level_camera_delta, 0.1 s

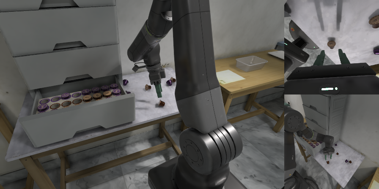R 83 456 678, 24 96 -11, 12 8 99, 45. Base. Camera 536, 0 57 82, 100 1 0

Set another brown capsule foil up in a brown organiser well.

R499512501496498485500 B500500500
